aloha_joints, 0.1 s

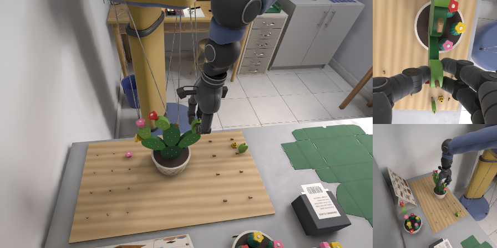R joints 100 12 111 120 61 4 23, 346 -698 257, -13 3 -99, -45 89 9, 10, tips 0 -16 176, 15 16 178, -15 16 178. Torso joints 894. Base. Camera 411 -1126 740, -15 65 -75, 96 28 4
[1.747, 0.215, 1.945, 2.097, 1.072, 0.063, 0.406, 0.07, 0.000, -0.016, 0.176, 0.015, 0.016, 0.178, -0.015, 0.016, 0.178, 0.894, 0.000, 0.000, 0.000]

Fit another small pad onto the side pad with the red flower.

[1.745, 0.215, 1.946, 2.097, 1.072, 0.064, 0.407, 0.00, 0.000, -0.014, 0.175, 0.015, 0.015, 0.177, -0.015, 0.015, 0.177, 0.894, 0.000, 0.000, 0.000]
